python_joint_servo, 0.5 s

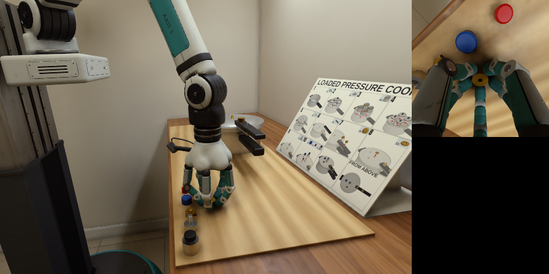R joints 41 59 96 0 25 -40, 459 -349 24, 0 0 -100, 100 -2 0, 26, tips 0 -21 147, 19 -6 147, 13 17 147, -12 16 147, -20 -7 147. Torso joints 862. Base. Camera 375 -828 328, 16 94 -30, 98 -18 -4
arm.servo_j([0.719, 1.032, 1.676, -0.001, 0.433, -0.703])
arm.gripper.move(0.026)
arm.move_thumb(0.000, -0.021, 0.147)
arm.move_index(0.019, -0.006, 0.147)
arm.move_middle(0.013, 0.017, 0.147)
arm.move_ring(-0.012, 0.016, 0.147)
arm.move_little(-0.020, -0.007, 0.147)
torso.move(0.862)
base.move(0.000, 0.000, 0.000)

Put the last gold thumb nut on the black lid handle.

arm.servo_j([0.717, 1.000, 1.694, -0.001, 0.447, -0.709])
arm.gripper.move(0.006)
arm.move_thumb(0.000, -0.013, 0.145)
arm.move_index(0.009, -0.003, 0.143)
arm.move_middle(0.007, 0.009, 0.144)
arm.move_ring(-0.005, 0.007, 0.143)
arm.move_little(-0.010, -0.004, 0.143)
